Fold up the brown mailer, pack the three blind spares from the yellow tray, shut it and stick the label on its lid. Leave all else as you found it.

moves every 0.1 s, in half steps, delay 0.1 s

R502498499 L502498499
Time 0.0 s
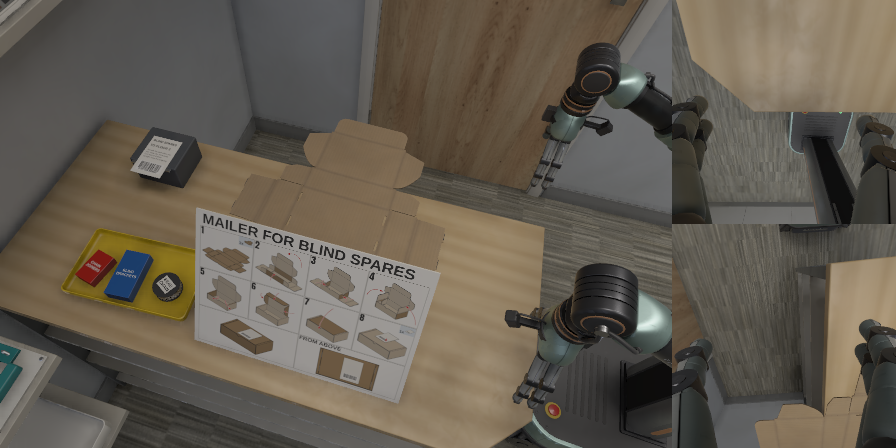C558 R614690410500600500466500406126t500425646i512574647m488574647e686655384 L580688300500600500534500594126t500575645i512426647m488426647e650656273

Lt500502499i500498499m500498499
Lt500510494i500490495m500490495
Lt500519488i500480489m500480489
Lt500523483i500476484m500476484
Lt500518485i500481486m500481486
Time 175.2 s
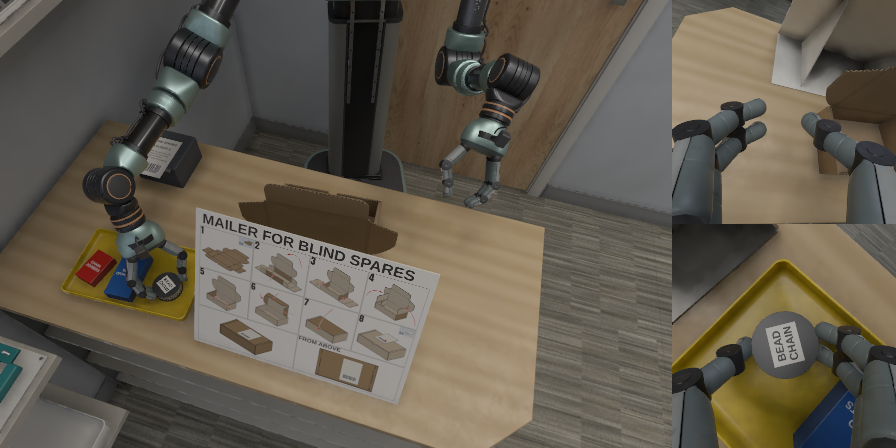C558 R410720348528585455415500447050t500466646i512535647m488533647e425654446 L559677375463563432407473525030t500524645i512476646m488477647e575685480

Rt500506499i500494499m500497499
Rt500511497i500490498m500493498
Rt500513497i500489498m500491498
Rt500513497i500487498m500490499
Ri500486498m500491499
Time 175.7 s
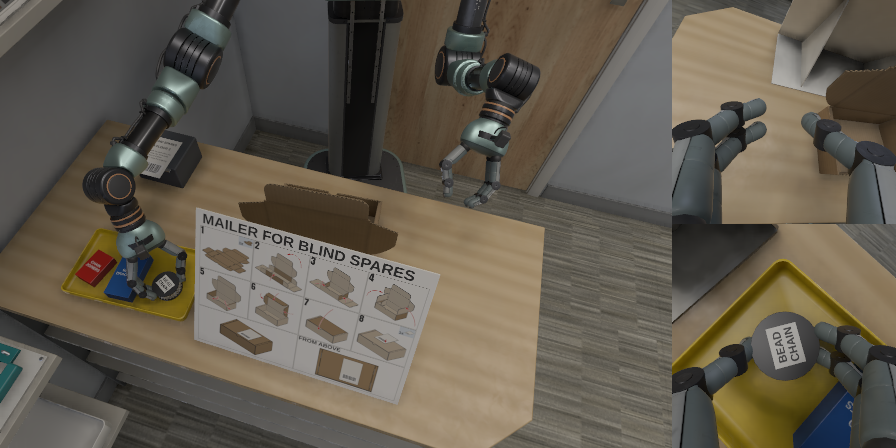C558 R410720348528585455415500447045t500470645i512534647m488530646e425654446 L559677375463563432407473525030t500524645i512476646m488477647e575685480

hold
hold
R504458504
R507426511500498500500t500511498i500488498m500493499
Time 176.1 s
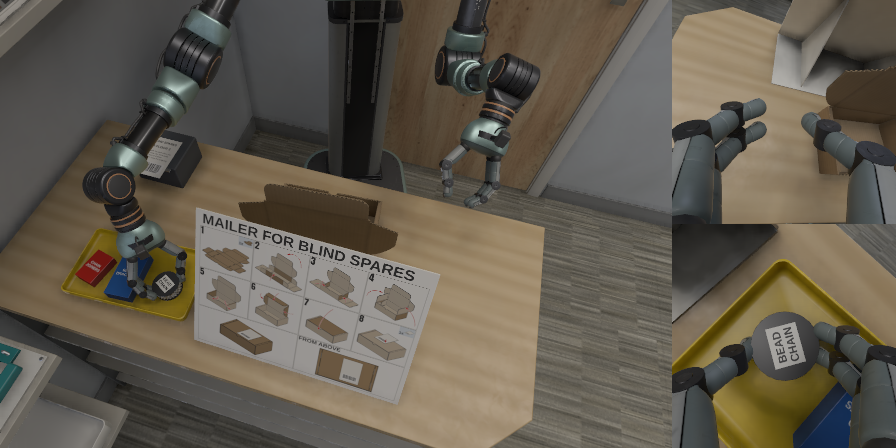C558 R410720348528585455415500447045t500469645i512533647m488530646e425654446 L559677375463563432407473525030t500524645i512476646m488477647e575685480

R524428530500496500500
R542452549500496500500t500510498i500489498
R555468564500494498500m500494499
R564472575500492498500t500509498
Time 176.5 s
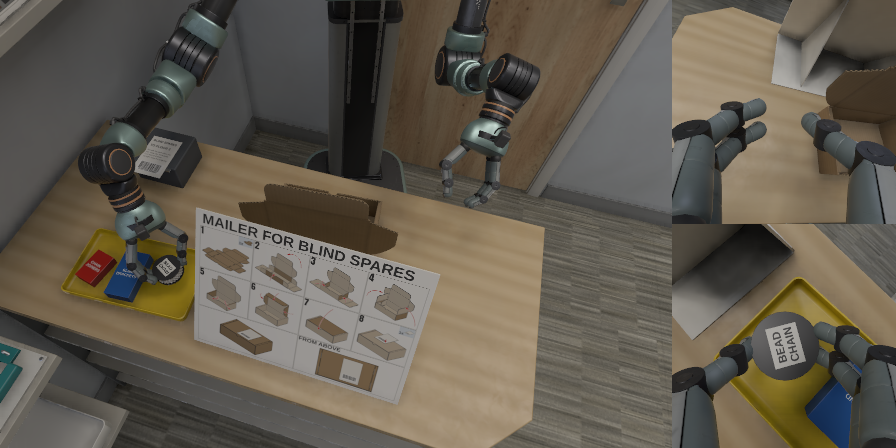C558 R414707353528585456416499446045t500469645i512534647m488530647e420660456 L559677375463563432407473525030t500524645i512476646m488477647e575685480

R572476580500492498500
R578478584500492498500i500490498
R576478584500490498500
R574478584500490498500
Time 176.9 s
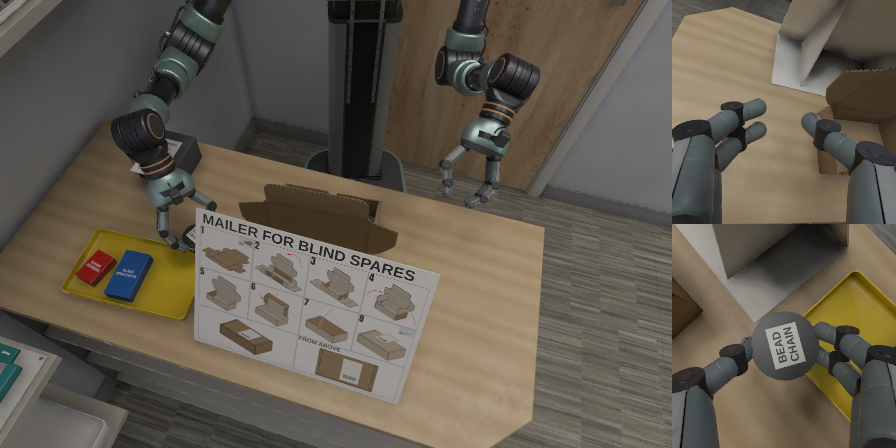C558 R428702370530585457419499441045t500469645i512534647m488530647e415667474 L559677375463563432407473525030t500524645i512476646m488477647e575685480

R576478580500490498500
R582480577500488498500
R589482565502484500500
R596486552502482500500
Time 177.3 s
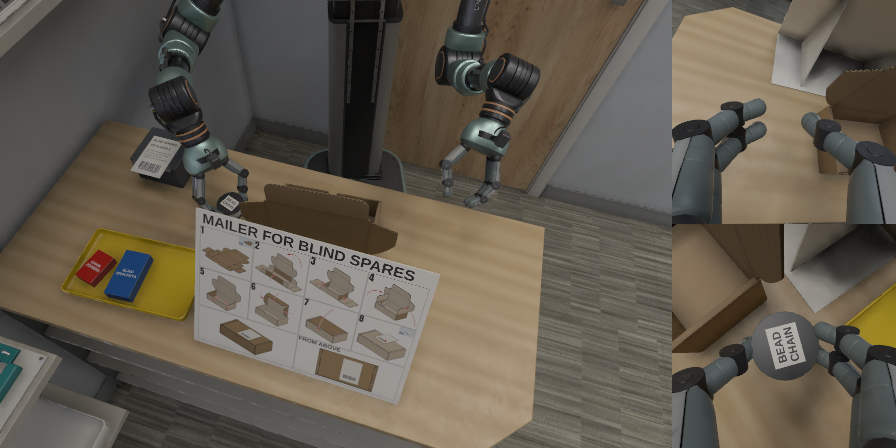C558 R447698389534585460424499435045t500469645i512534647m488530647e412669488 L559677375463563432407473525030t500524645i512476646m488477647e575685480

R605490536500478498500
R611494519500474498500
R610498501500470500500
R608504484500468500500
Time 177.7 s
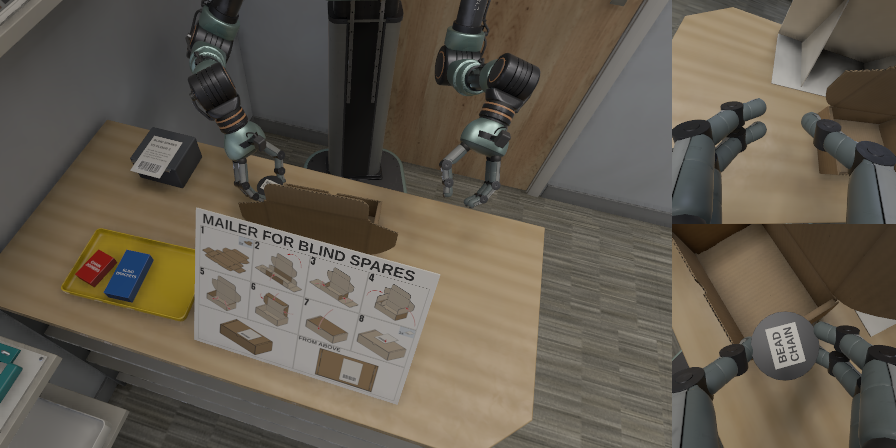C558 R466696395540585465434500424045t500469645i512534647m488530647e427679486 L559677375463563432407473525030t500524645i512476646m488477647e575685480

R606508472500468500500
R607508466502468500500
R607508464500468500500
R605508464500468500500
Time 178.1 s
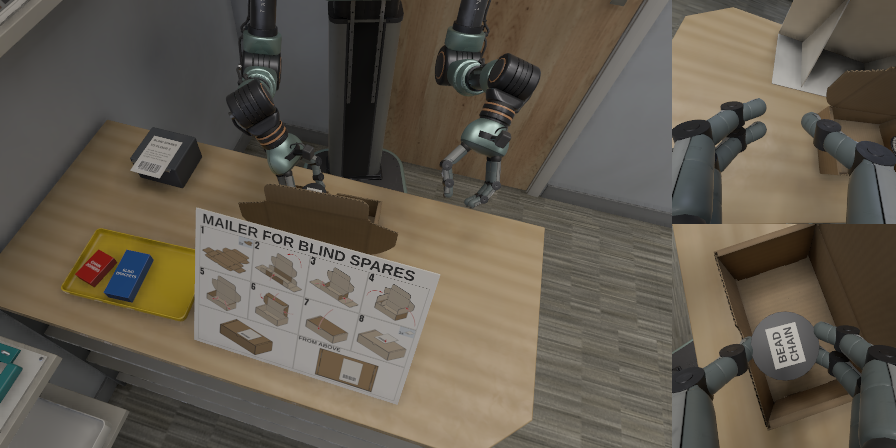C558 R492698389548585477457500410045t500469645i512534647m488530647e464684472 L559677375463563432407473525030t500524645i512476646m488477647e575685480

R584506472500474500500
R545502485
R510500499498496500500
R498498504
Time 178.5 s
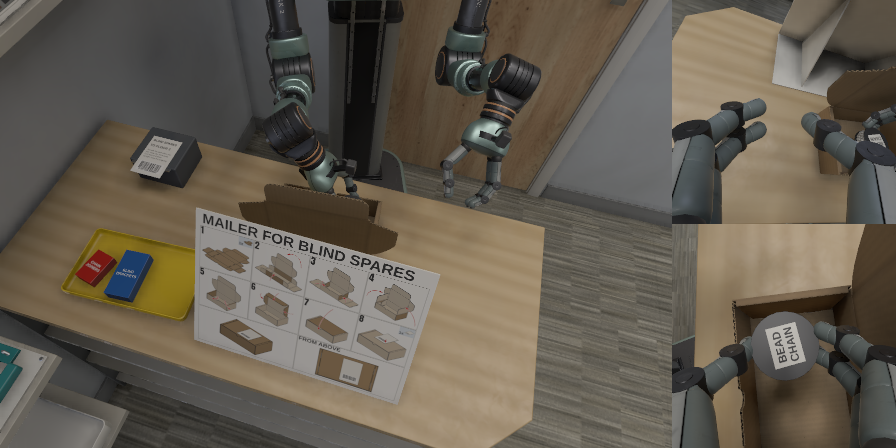C558 R507700384550585485471500404045t500469645i512534647m488530647e475681466 L559677374463563432407473525030t500524645i512476646m488477647e575685480

hold
R498514500
R494546498500502500500
R492568493
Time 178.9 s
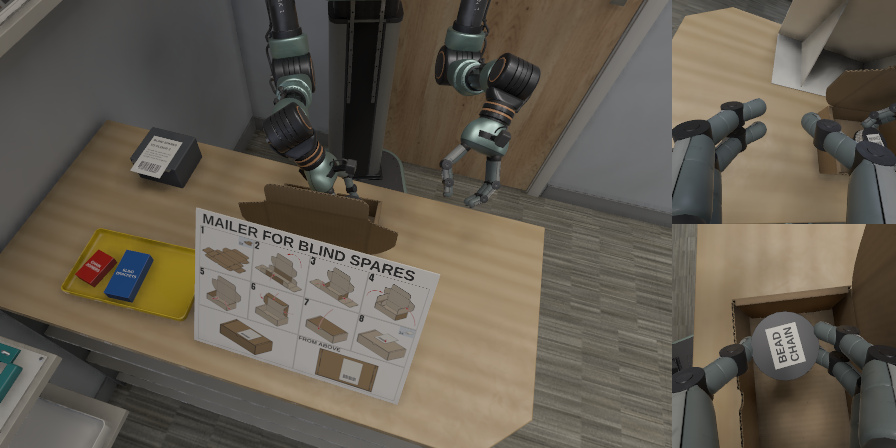C558 R506702383551585484471500404045t500469645i512534647m488530647e474681468 L559677375463563432407473525030t500524645i512476646m488477647e575685480

R491568487
R493560485
R495548488
R498532494t500505499i500494499m500497499
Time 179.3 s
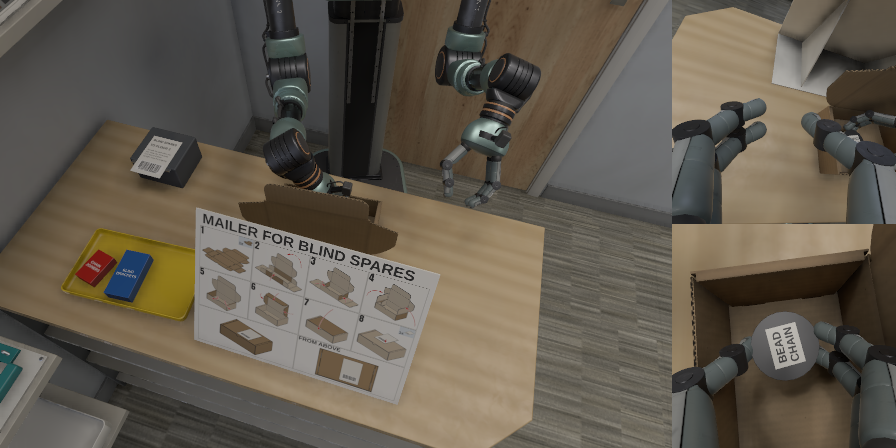C558 R505717381551585485470500404045t500469645i512534647m488530647e471682468 L559677375463563432407473525030t500524645i512476646m488477647e575685480

R498514498t500501500i500499500m500499500
Rt500499500i500501500m500501500
Rt500499500i500502500m500502500
Ri500501500
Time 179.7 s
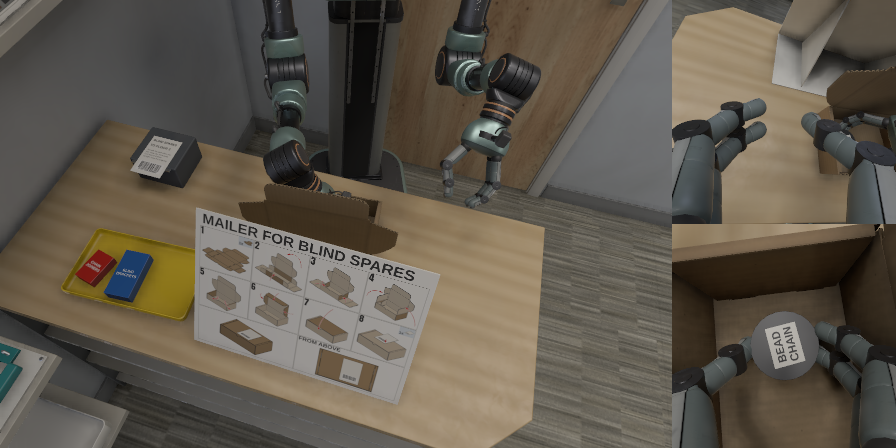C558 R505720380551585484470500405048t500467645i512535647m488531647e471682468 L559677375463563432407473525030t500524645i512476646m488477647e575685480

Rt500498500i500502500m500502500
Rt500496500i500504500m500504500
Rt500495500
Rt500497500i500501500
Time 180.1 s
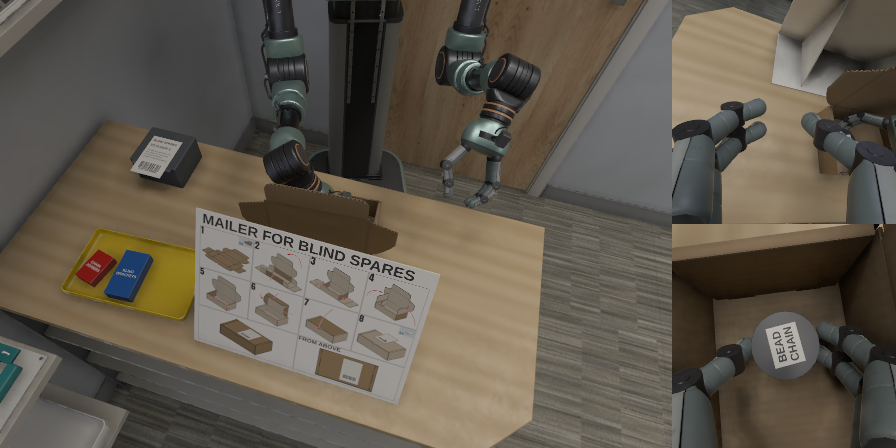C558 R504720380551585484470500405052t500465645i512537647m488533647e471682468 L559677375463563432407473525030t500524645i512476646m488477647e575685480

Ri500499500m500502500
Rt500496500i500502500m500505500
Rm500505500
hold
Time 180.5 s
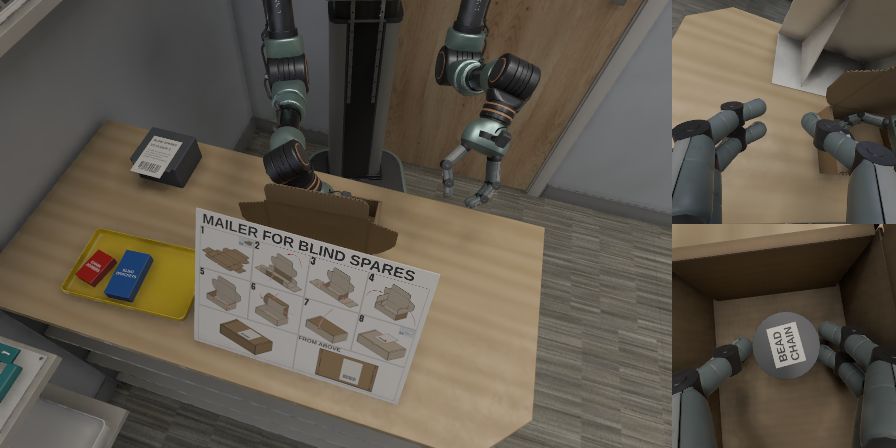C558 R504720380551585484470500405060t500461645i512539647m488537647e471682468 L559677375463563432407473525030t500524645i512476646m488477647e575685480

hold
R500482504
R502452506
R497424512500502500500t500499500
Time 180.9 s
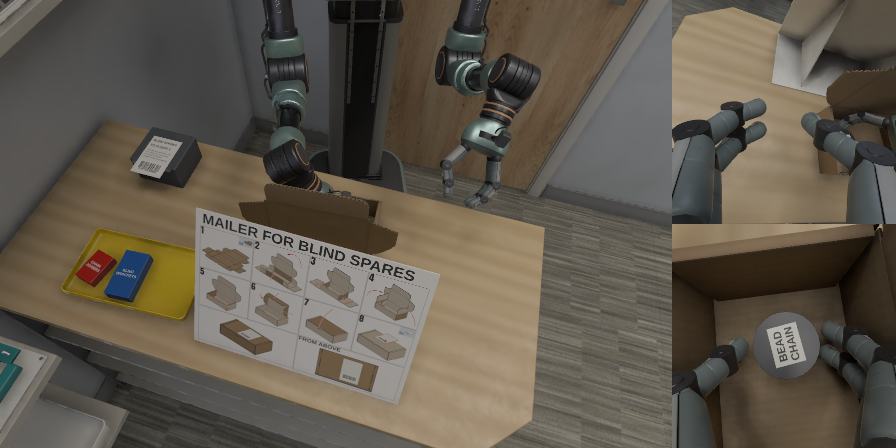C558 R504719380551585484470500405064t500459645i512540647m488540647e471682468 L559677375463563432407473525030t500524645i512476646m488477647e575685480

R486412523500504500500
R461424533500510500500
R425456536502518500500
R399484538502526500500m500501500
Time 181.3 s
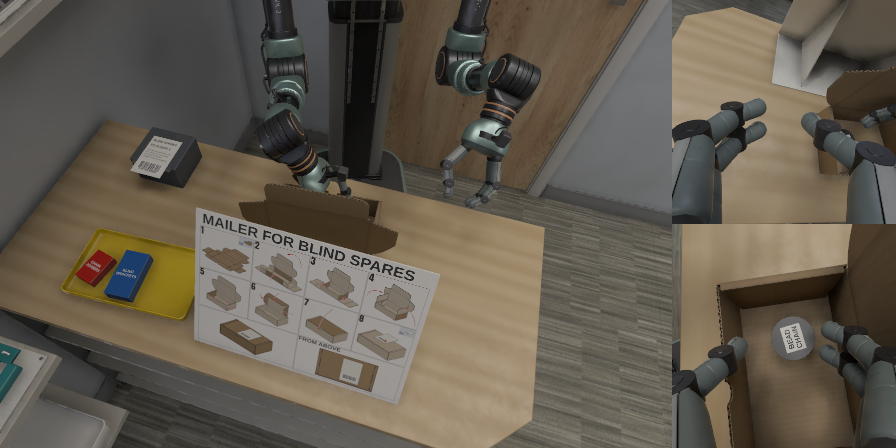C558 R499702385549585481465499406064t500458645i512540647m488540647e465683470 L559677375463563432407473525030t500524645i512476646m488477647e575685480

R389494537500528500500
R391494538500526500500
R389492537502528500500
R389492532502530500500
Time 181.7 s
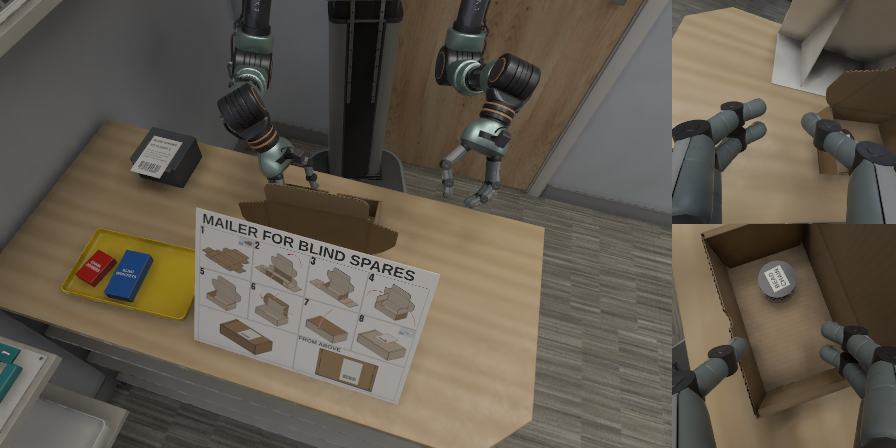C558 R478700391545585473449500414065t500458645i512540647m488541647e444684479 L559677375463563432407473525030t500524645i512476646m488477647e576685480

R388494525500532500500
R392494518500532500500t500499500
R391494508500536500500
R394494496500540500500
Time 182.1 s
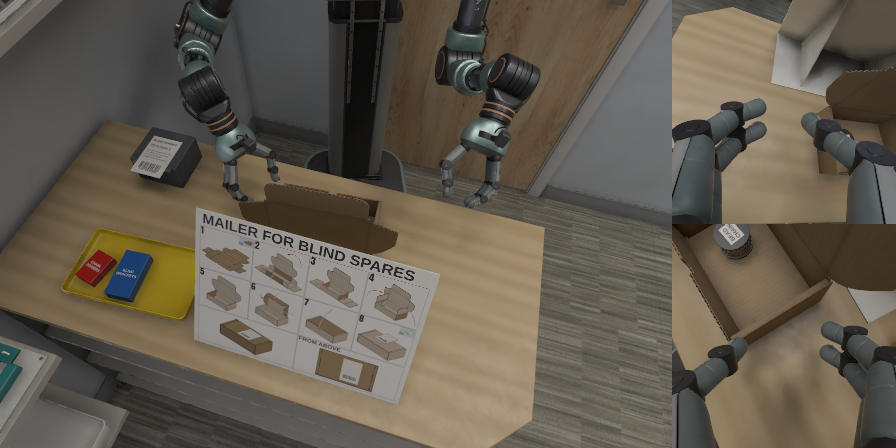C558 R452699397536586463428500430065t500458645i512540647m488541647e406665494 L559677375463563432407473525030t500524645i512476646m488477647e576685480

R399494486500540500500
R408494477500538500500
R412494471502540502500
R418496468502540502500i500501500m500501500
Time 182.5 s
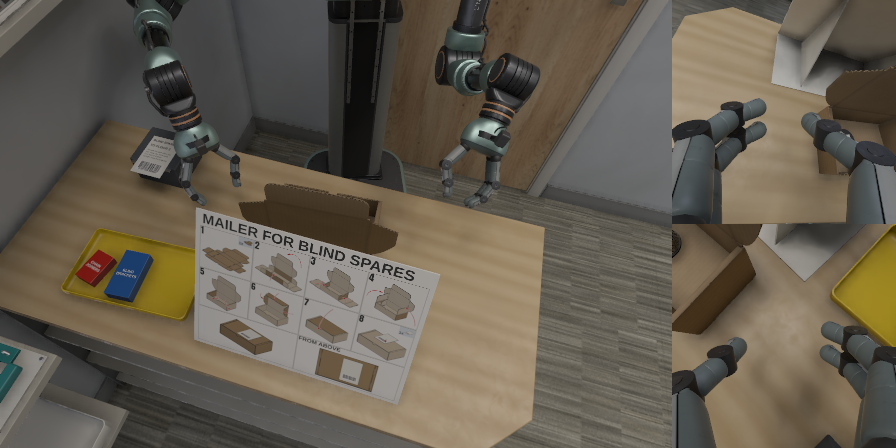C558 R430699393525586455411501454065t500458645i512540647m488541647e394649495 L559677375463563432407473525030t500524645i512476646m488477647e576685480

R419496462500540502500
R421496460500540502500
R425496460500540502500
R427496460500540502500
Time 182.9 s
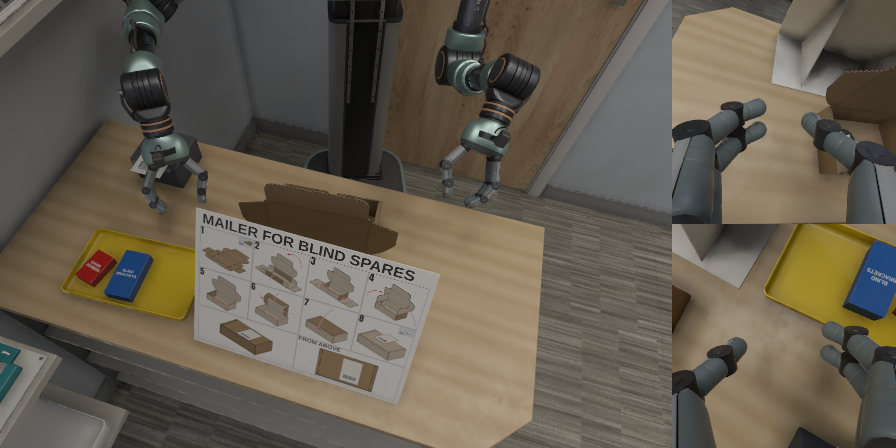C558 R412698384510586451402501482066t500458645i512541647m488541646e396651491 L559677375463563432407473525030t500524645i512476646m488477647e575685480

R425496460500540502500
R423496458500540502500t500499500i500501500
R425496460500538502500
R440496467500532502500
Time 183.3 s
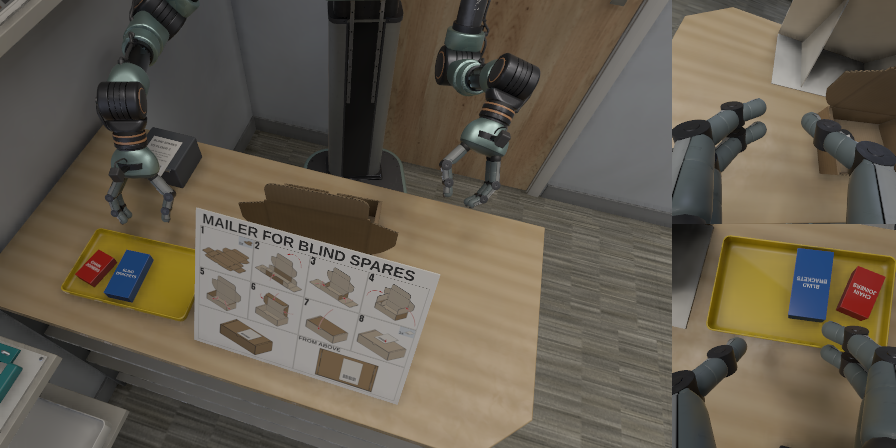C558 R398698376497587450400501508066t500458645i512541647m488541646e400655484 L559677375463563432407473525030t500524645i512476646m488477647e575685480

R471496484500518502500
hold
hold
hold
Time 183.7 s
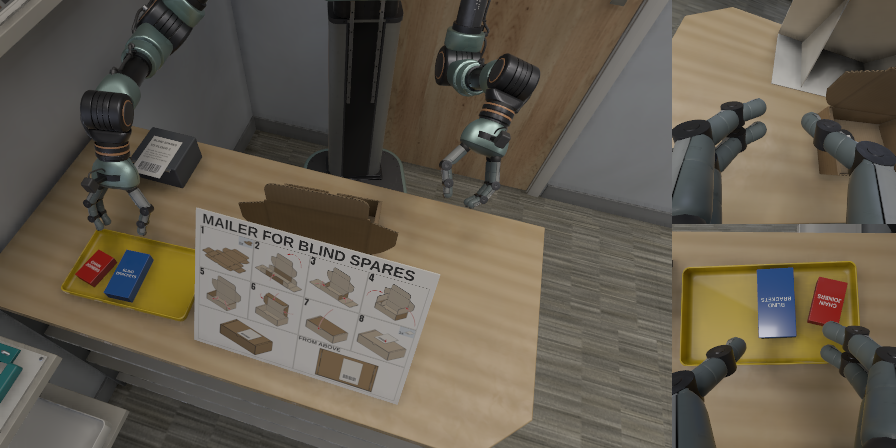C558 R389698371489587451403500522067t500457645i512542647m488541646e403657479 L559677374463563432407473525030t500524645i512476646m488477647e575685480

hold
R495516467508500499500
R493534433514500497500t500501500i500499500m500499500
R502542422516500495500m500499500
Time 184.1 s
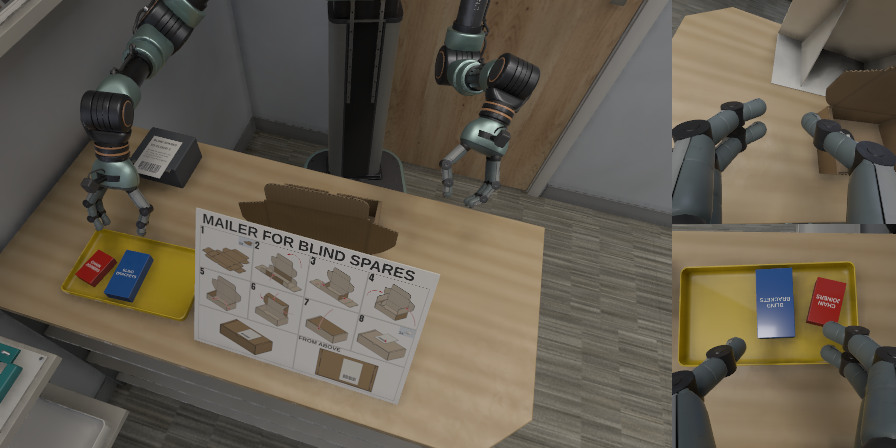C558 R388699369489587453403500522067t500457645i512542647m488541646e406659475 L558677375463563432407473525030t500524645i512476646m488477647e575685480

R501538434516500497500m500499500
R500538450512500499500m500501500
R500542468508500501500m500501500
R501548482504500500500
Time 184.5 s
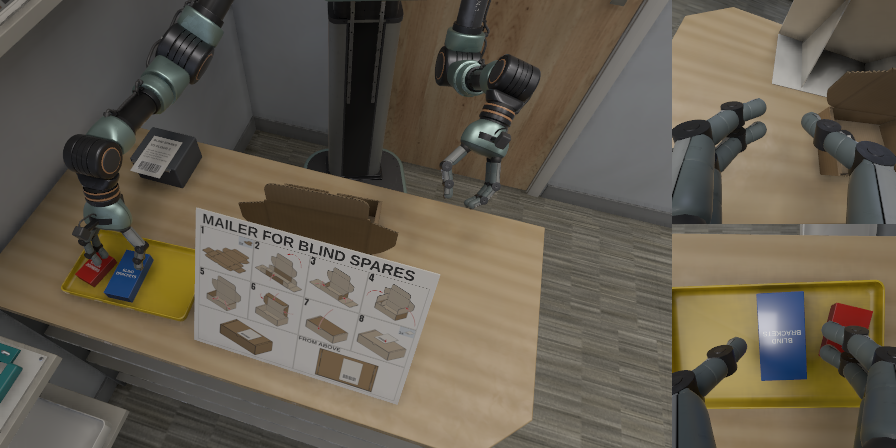C558 R388710354492593464403500522066t500458645i512541647m488541646e422654448 L559677374463563432407473525030t500524645i512476646m488477647e575685480

R502546494
R504534500
R502516502
R502500502
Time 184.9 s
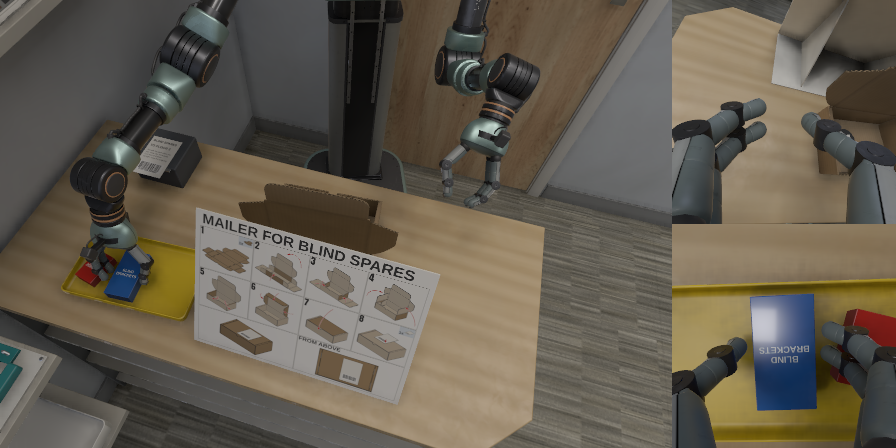C558 R388718352492593465402500522066t500458645i512541647m488541646e424652445 L559677375463563432407473525030t500524645i512476646m488477647e575685480

hold
Rt500505500i500495500m500495500
hold
Rt500505500i500495500m500495500
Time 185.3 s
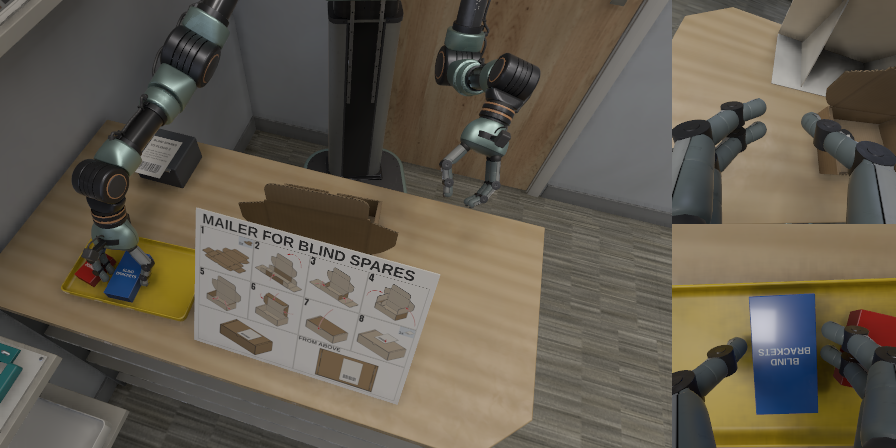C558 R388719352492593465402500522062t500460645i512539647m488540647e424652445 L559677375463563432407473525030t500524645i512476646m488477647e575685480

Rt500502500i500498500m500498500
Rt500506499i500495499m500495499
Rt500502500i500498500m500499500
Rt500506499i500495499m500496499
Rt500510499i500492499m500492500
Rt500513498i500489498m500490499
hold
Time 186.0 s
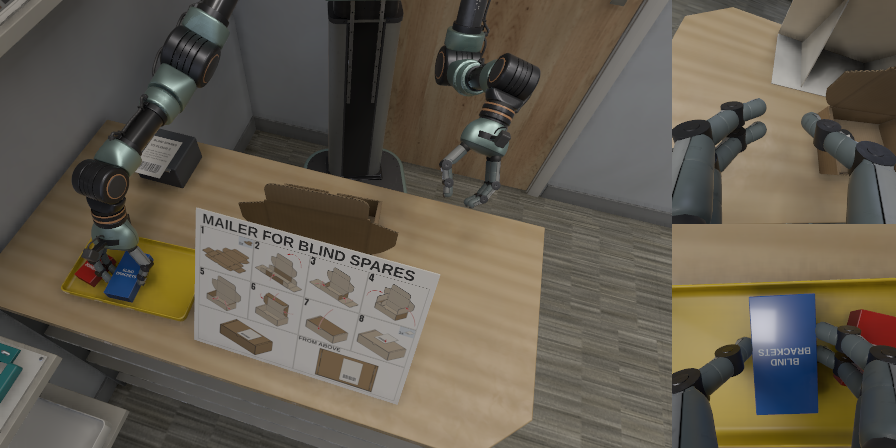C558 R388719352492593465403500522051t500466645i512534647m488534646e424652445 L559677375463563432407473525030t500524645i512476646m488477647e575685480

Rt500514497i500488498m500489498
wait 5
R502496504
hold
hold
R506458506500498500500
R511424511500494500500
R528424524498486500500
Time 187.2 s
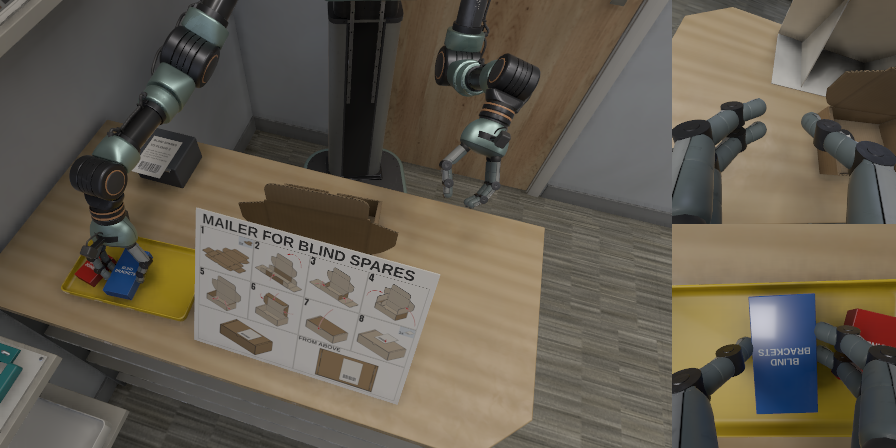C558 R389711353493593465402500520051t500466645i512534647m488534646e422654448 L558677374463563432407473525030t500524645i512476646m488477647e575685480

R551448542498478500500
R568464555498470498500
R575474562496464498500
R583478569496460498500
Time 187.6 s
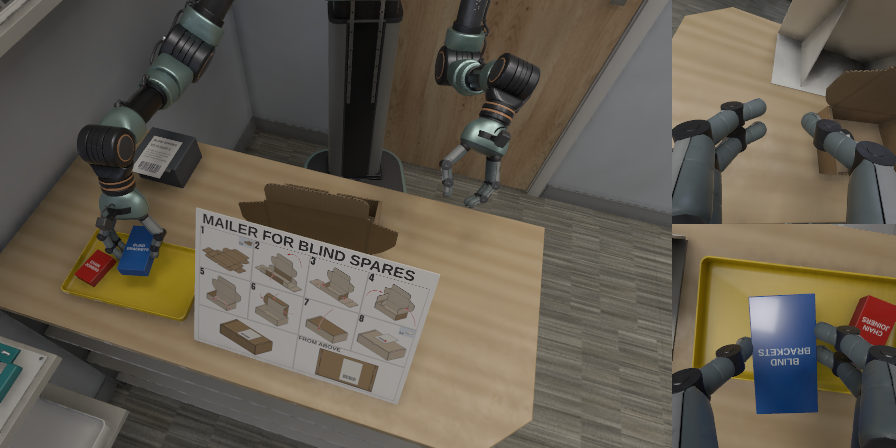C558 R401704363500593462400501501051t500466645i512534647m488534646e416662463 L559677375463563432407473525030t500524645i512476646m488477647e575685480

R585478569498460498500
R585478567498460496500
R585480567498460496500
R583480565496460498500
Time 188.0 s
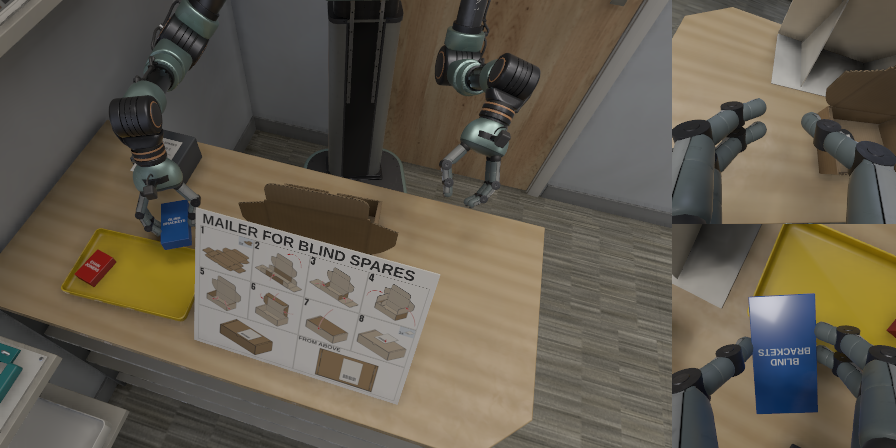C558 R417700375511592462403501476051t500466645i512534647m488534646e412664474 L559677375463563432407473525030t500524645i512476646m488477647e575685480

R583480563496460498500
R588482557498460496500
R586484549498460496500
R593488539496460498500
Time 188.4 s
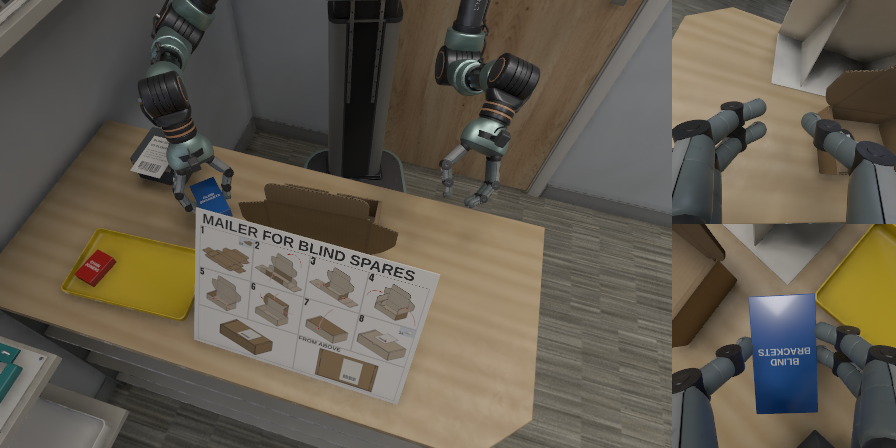C558 R437697389524591465416502446051t500466645i512534647m488534646e408665484 L559677375463563432407473525030t500524645i512476646m488477647e575685480

R594492531496460498500
R597494520498460498500
R600498510498460498500
R605504496498462498500
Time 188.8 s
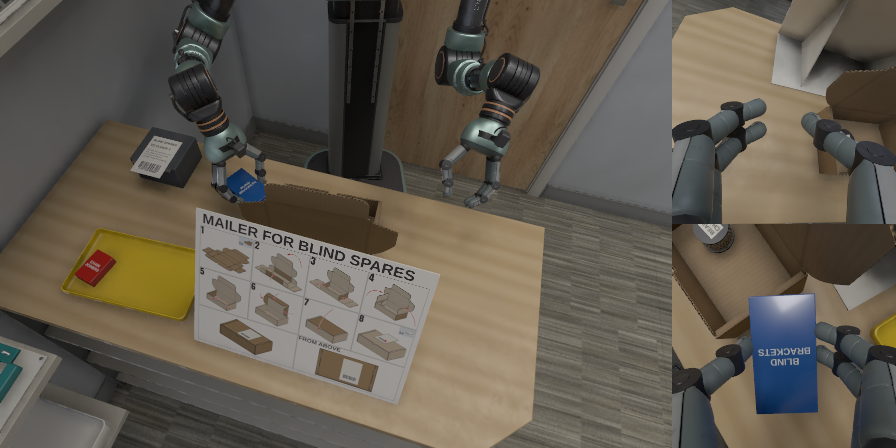C558 R458696393535590472435501424051t500466645i512534647m488534646e423675481 L559677375463563432407473525030t500524645i512476646m488477647e575685480

R605508486498462498500
R610508480496462498500
R612508479496462498500
R583506486498472500500
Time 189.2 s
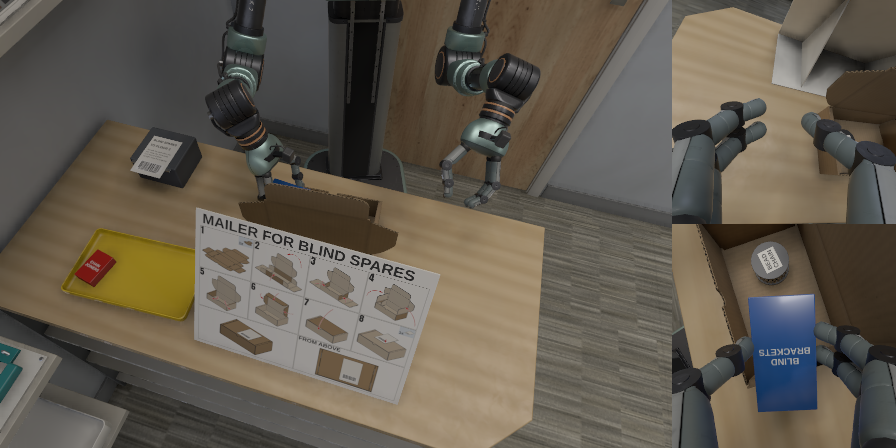C558 R478698390542588480455501411051t500466645i512534647m488534646e443682474 L559677375463563432407473525030t500524645i512476646m488477647e575685480

R540500495498486500500
R506498502
hold
hold
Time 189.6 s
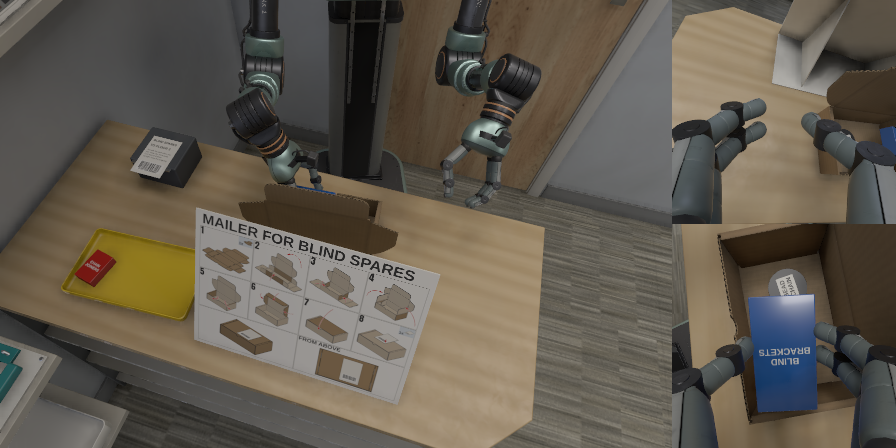C558 R486699389544588483464500407051t500466645i512534647m488534646e456683470 L559677375463563432407473525030t500524645i512476646m488477647e575685480

hold
hold
R498500500
hold
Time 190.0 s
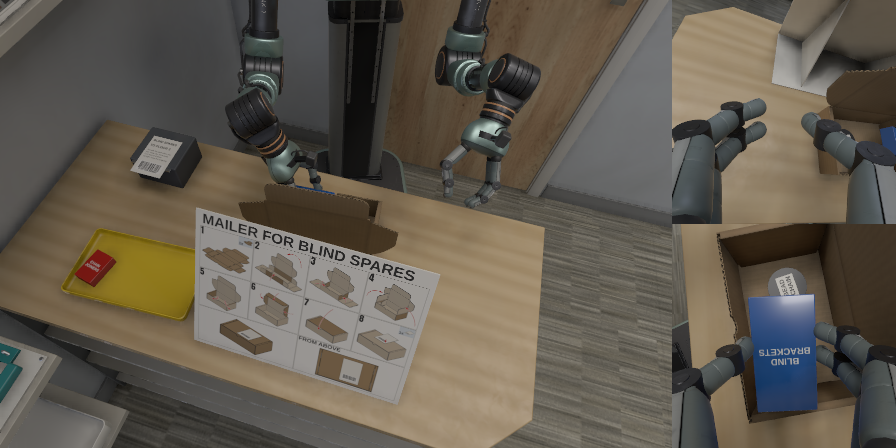C558 R486699389544588483464500407051t500466645i512534647m488534646e456683470 L559677375463563432407473525030t500524645i512476646m488477647e575685480

hold
hold
hold
R504528498503500510500
R506560494507500519500
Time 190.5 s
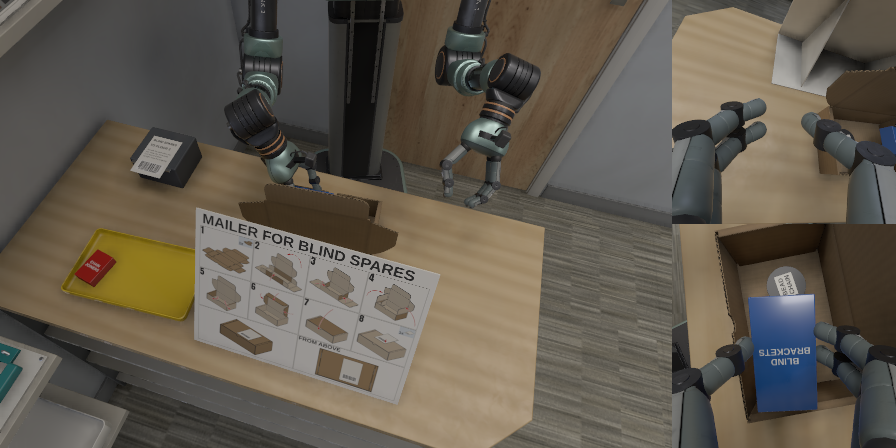C558 R485700388543589483464500407051t500466645i512534647m488534646e457683470 L559677375463563432407473525030t500524645i512476646m488477647e575685480

R505568488507500517500
R499560484505500510500
R495550486502500506500
R497536492t500513497i500490498m500490498
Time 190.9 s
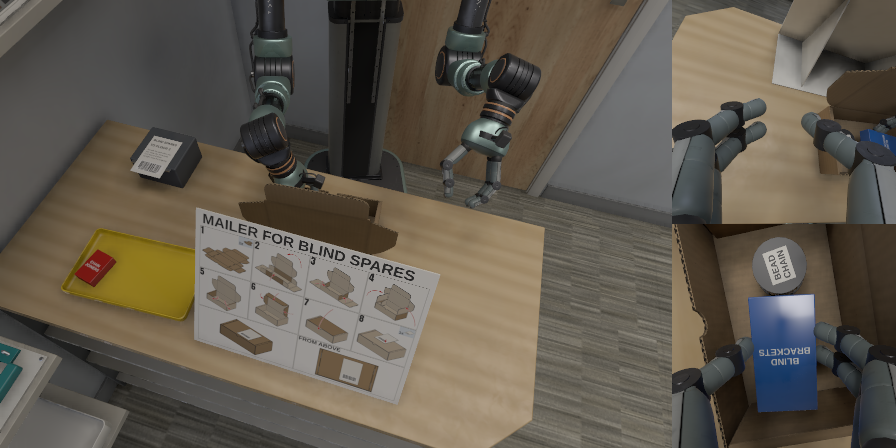C558 R485714385534593488464501407051t500466645i512534647m488534646e463683469 L559677375463563432407473525030t500524645i512476646m488477647e575685480

R498520498t500511498i500491499m500491499
R500506500t500508498i500494499m500494499
Rt500503500i500498500m500498500
Rt500499500i500501500m500501500
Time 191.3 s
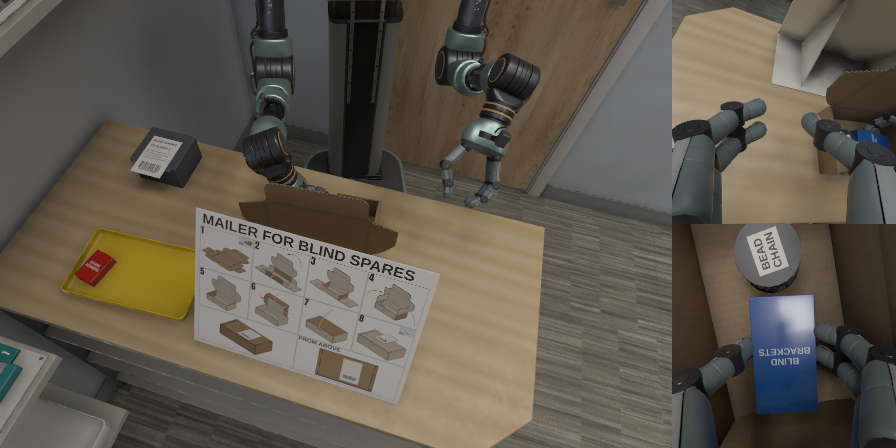C558 R485718384533593487464500407051t500465645i512534647m488534646e463683469 L559677375463563432407473525030t500524645i512476646m488477647e575685480

Rt500498500i500502500m500502500
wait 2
Rt500496500i500504500m500504500
Ri500504500
hold
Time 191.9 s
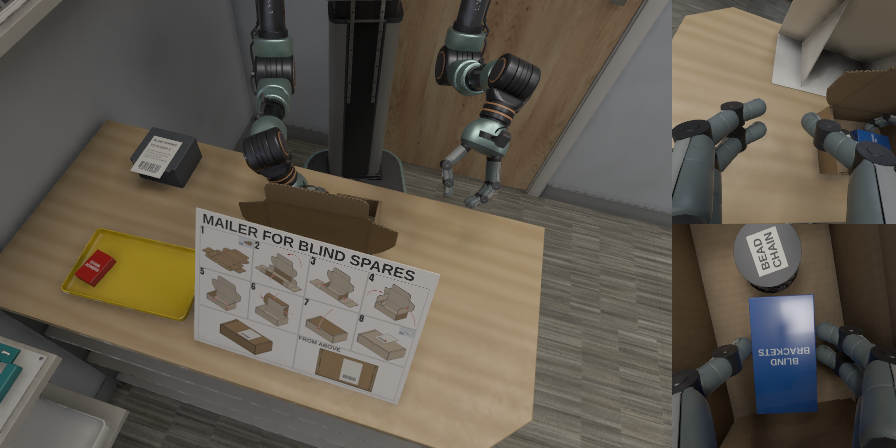C558 R485718384533593487464500407059t500461645i512537647m488537646e463683469 L559677375463563432407473525030t500524645i512476646m488477647e575685480

Rm500502500
R500492502
R500464504
R499436508500500498500
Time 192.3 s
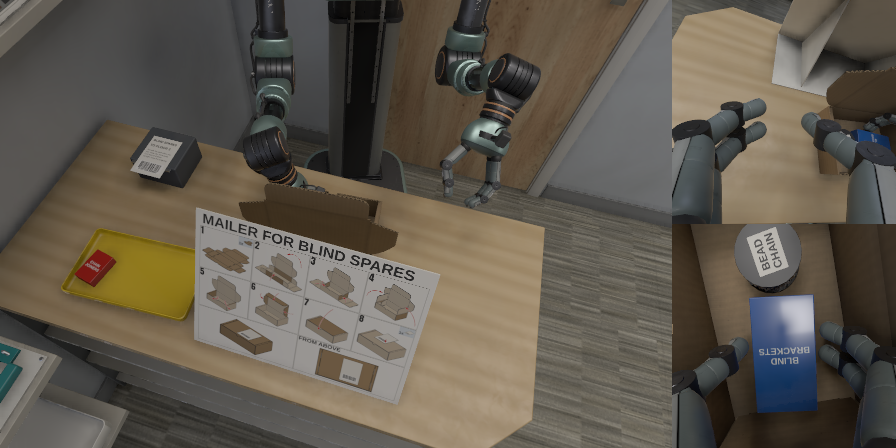C558 R485715384533593487464500407063t500459645i512539647m488540646e463683469 L559677375463563432407473525030t500524645i512476646m488477647e575685480

R497426516497502490500
R486428525492506479500
R457450535493518483500
R429472537497530492500t500501500i500499500m500499500
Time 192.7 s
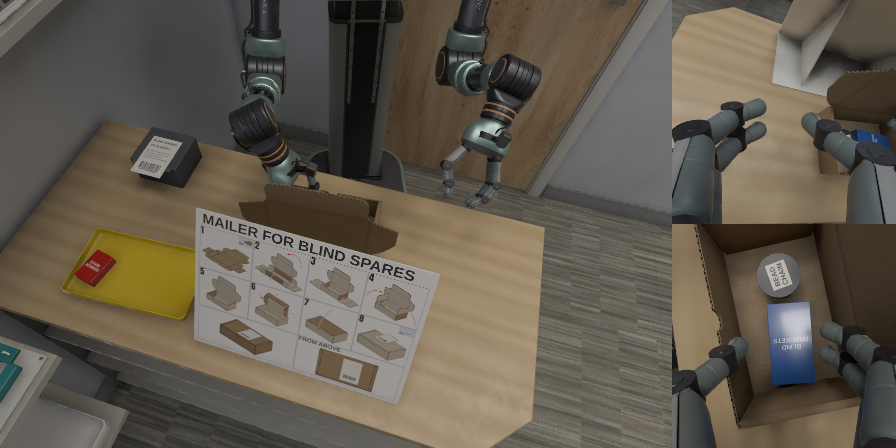C558 R481702389541589481458500409063t500459645i512539647m488540646e453683472 L559677375463563432407473525030t500524645i512476646m488477647e575685480

R415484536500536496500
R413490533500538498500
R416492528500538500500
R416492524500536500500t500501500i500499500
